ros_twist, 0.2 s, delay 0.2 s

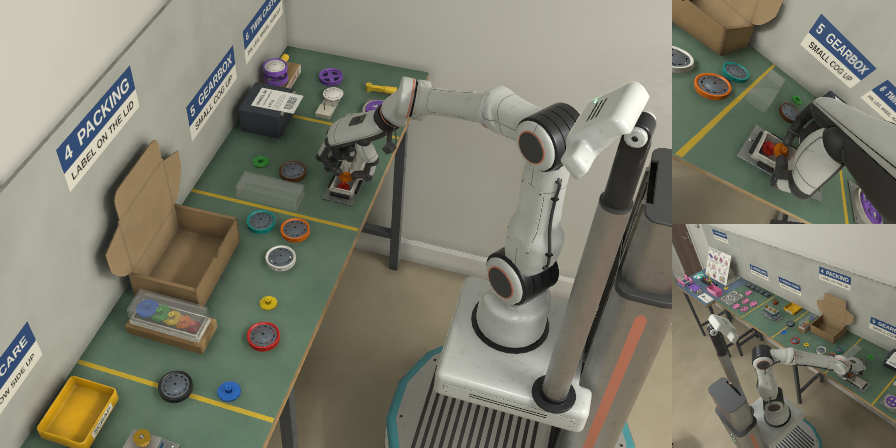R 513 -206 23, 5 1 -100, 100 0 5, 11, tips 24 43 155, 25 87 157, 9 64 89, -15 61 80, -31 60 72. Base. Camera 43 1178 1380, 23 -65 -72, -94 -33 -1

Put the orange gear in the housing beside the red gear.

twist: {linear: {x: 0.000, y: 0.000, z: 0.000}, angular: {x: 0.00, y: 0.00, z: 0.00}}
gripper: {position: 0.000}
thumb: {thumb_x: 0.000, thumb_y: -0.005, thumb_z: 0.001}
index: {index_x: -0.003, index_y: 0.006, index_z: 0.006}
middle: {middle_x: 0.000, middle_y: 0.000, middle_z: 0.000}
ring: {ring_x: 0.000, ring_y: 0.000, ring_z: 0.000}
little: {little_x: 0.000, little_y: 0.000, little_z: 0.000}
cmd_vel: {linear: {x: 0.000, y: 0.000}, angular: {z: 0.00}}
